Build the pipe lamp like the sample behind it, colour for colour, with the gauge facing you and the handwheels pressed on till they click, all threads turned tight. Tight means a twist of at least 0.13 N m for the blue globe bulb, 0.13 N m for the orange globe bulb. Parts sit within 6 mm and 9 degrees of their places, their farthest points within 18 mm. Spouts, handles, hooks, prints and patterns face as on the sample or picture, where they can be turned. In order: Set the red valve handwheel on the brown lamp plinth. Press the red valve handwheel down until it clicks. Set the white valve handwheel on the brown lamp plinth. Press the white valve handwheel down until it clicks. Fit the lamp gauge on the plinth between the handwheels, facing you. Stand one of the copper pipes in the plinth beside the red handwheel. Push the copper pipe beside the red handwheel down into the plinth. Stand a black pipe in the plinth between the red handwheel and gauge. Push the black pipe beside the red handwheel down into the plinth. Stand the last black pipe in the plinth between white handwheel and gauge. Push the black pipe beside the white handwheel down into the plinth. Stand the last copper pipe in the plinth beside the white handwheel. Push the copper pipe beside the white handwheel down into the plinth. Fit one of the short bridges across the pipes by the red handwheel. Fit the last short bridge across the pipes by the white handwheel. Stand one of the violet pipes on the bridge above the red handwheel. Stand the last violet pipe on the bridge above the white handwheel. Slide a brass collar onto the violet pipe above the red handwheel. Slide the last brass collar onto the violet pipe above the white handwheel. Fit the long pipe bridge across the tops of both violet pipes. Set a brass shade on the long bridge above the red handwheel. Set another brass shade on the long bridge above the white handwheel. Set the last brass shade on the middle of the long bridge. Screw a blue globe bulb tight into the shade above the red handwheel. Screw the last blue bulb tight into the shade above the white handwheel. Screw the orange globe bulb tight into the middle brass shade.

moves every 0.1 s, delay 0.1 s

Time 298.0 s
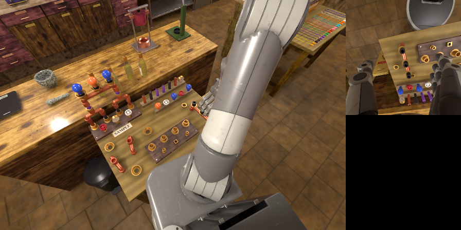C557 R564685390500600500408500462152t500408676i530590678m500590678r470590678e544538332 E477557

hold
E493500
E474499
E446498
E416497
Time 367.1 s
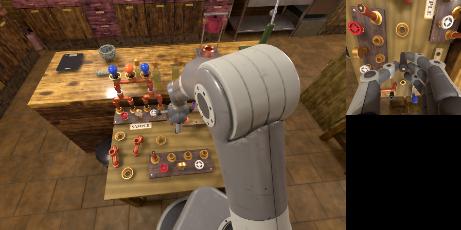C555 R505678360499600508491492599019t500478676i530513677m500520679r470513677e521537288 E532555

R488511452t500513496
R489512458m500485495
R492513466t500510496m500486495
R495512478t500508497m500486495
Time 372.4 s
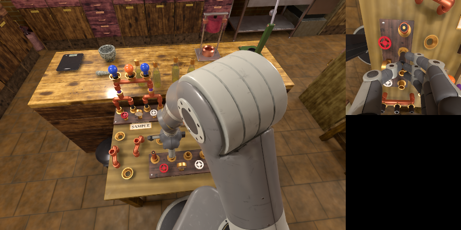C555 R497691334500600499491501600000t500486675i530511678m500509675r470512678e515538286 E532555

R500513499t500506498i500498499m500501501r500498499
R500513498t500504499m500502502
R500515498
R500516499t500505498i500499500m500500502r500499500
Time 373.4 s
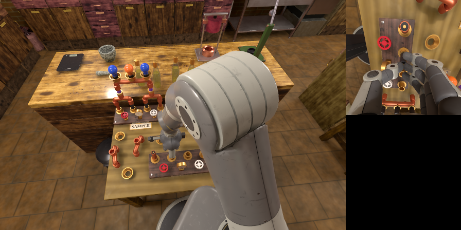C555 R497692334500600498491502600000t500489673i530507676m500509674r470508676e514539287 E532555

R502491502t500482502i500520502m500518504r500520502
R506480508t500482502i500517501m500519504r500517501
R516480521501500500500m500512501
R526488534m500505501r500504500
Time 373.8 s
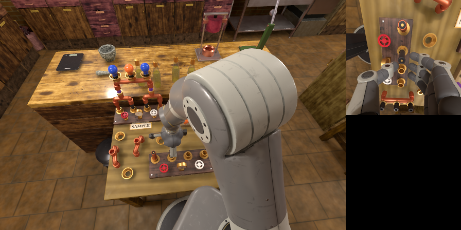C555 R500686337500600499491501600029t500473675i530526678m500526678r470526678e517537285 E532555

R530496541501500500500
R530500541
R530501540501500500500
R531502541m500499500
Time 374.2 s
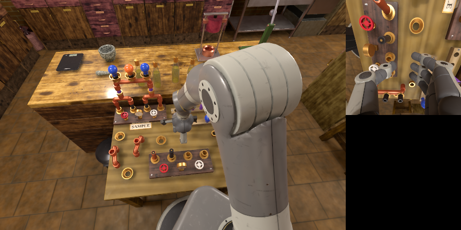C555 R513685354500600500491500600036t500470676i530528678m500529678r470528678e523539291 E532555

R531502541502500500500
R530502540e509514521
R530503540502500500500
R530503541
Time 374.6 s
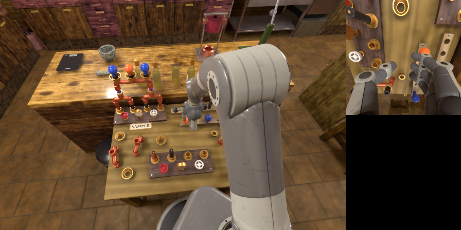C555 R528686375500600501491499600035t500470676i530528678m500528678r470528678e529547304 E532555

R530503541502500500500
R530503540
R530503540502500500500
R531503540
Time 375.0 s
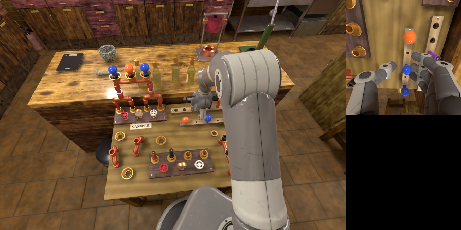C555 R540687391500600503491497600035t500470676i530528678m500528678r470528678e535553312 E532555

R531503540502500500500
R530503541
R530504540
R529507539502500500500
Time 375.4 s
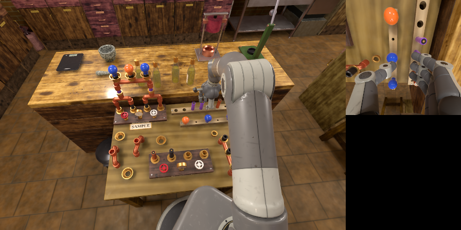C555 R554688409500600504491496599035t500470676i530528678m500528678r470528678e542565322 E532555

R525509534
R520510527502500500500
R512510517502500500500
R506508508502500500500
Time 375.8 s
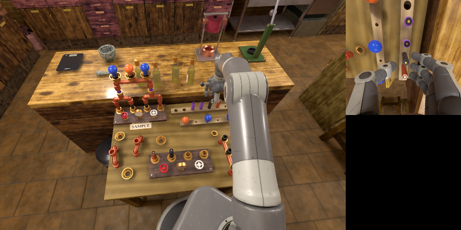C555 R564693423499600505491495599035t500470676i530528678m500528678r470528678e550580330 E532555

R502504503
hold
hold
hold
R500505500
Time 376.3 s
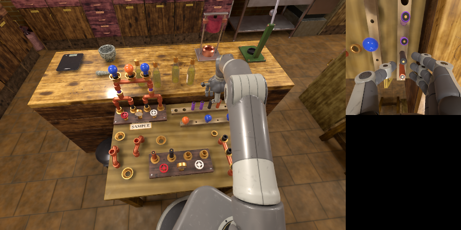C555 R565694424499600507491493599035t500470676i530528678m500528678r470528678e551583331 E532555

R500512500
R500518500
R500520500
R500517500
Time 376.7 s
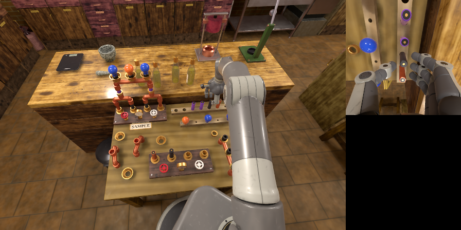C555 R565700424499600506491494599035t500470676i530528678m500528678r470528678e551587333 E532555

R500512500
hold
hold
R501500500
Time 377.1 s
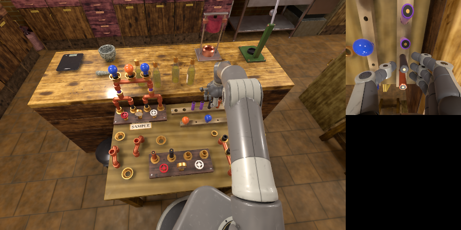C555 R565704424499600507491493599035t500470676i530528678m500528678r470528678e551589333 E532555

hold
Rt500503500i500496500m500495500r500496500
Rt500511500i500488500m500488500r500488500
R500499499t500511500i500488500m500488500
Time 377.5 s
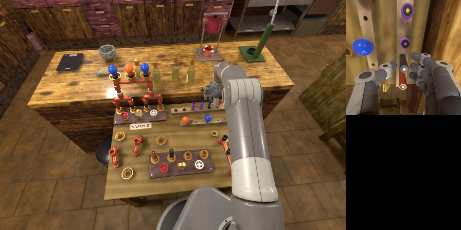C555 R565705424499600507491493599031t500471676i530526678m500526678r470526678e551589333 E532555

Rt500510500i500495500m500494500r500495500
R501501500t500501500m500498499
Rt500509496i500496498m500491496r500496498
Rt500519491i500490496m500485494r500490496
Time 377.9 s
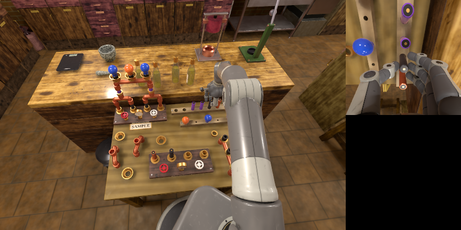C555 R566705424499600507491493599020t500478676i530519678m500521679r470519678e551589333 E532555

Rt500527486i500486494m500481492r500486494
R500499499
R500494499t500523489i500493498m500475491r500493498
R500487499t500520491m500472491
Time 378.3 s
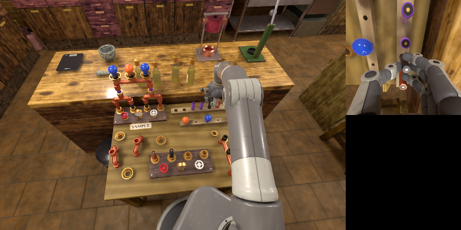C555 R566705424499600507491493599016t500485673i530505672m500525679r470505672e552589333 E532555

R500476499500500500500m500470490
R500466499t500518492e495480493
R498457495t500516493i500500501m500474492r500500501e493474490
R495453490t500512495i500502501m500476492r500502501
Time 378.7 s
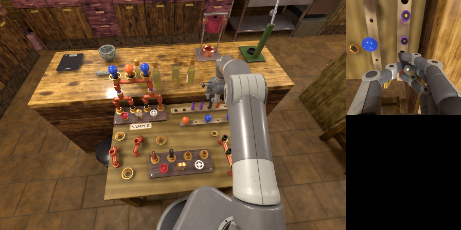C555 R566693424499600508491492599016t500486673i530503672m500526680r470503672e550583331 E532555

R491456480t500509497i500503502m500477493r500503502
R486462470t500506498i500504502m500478493r500504502
R481474462t500505499i500504502m500480494r500504502
R478485457t500503499i500504502m500482495r500504502
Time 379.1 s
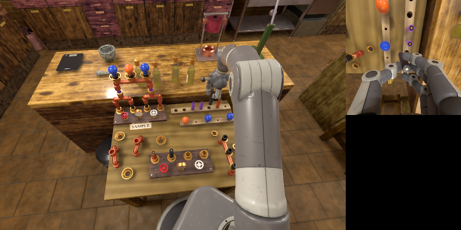C555 R561675413499600508491492599017t500484675i530506675m500525680r470506675e547565322 E532555

R477496454t500503499i500504502m500484495r500504502
R478502454t500502499i500504501m500486495r500504501
R477505454t500502499i500504501m500487496r500504501
R477506454t500502499m500488496
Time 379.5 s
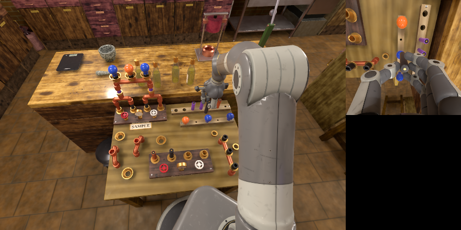C555 R549674391499600508491492599018t500480676i530511677m500522680r470511677e541546306 E532555

R478507453t500505498i500501500m500486495r500501500
R478507453t500510497i500498500m500486495r500498500
R478507454t500514495i500496499m500484495r500496499e488485477
R478507455t500515494m500484494
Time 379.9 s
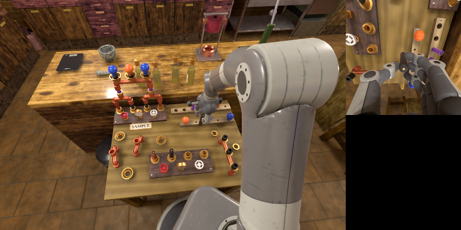C555 R540677372499600508491492599018t500479676i530512677m500521679r470512677e538540298 E532555

R477507455t500513495m500483494
R478507454t500510497m500485495
R478508454t500508498i500501500m500485495r500501500
R479510456t500507498m500486495
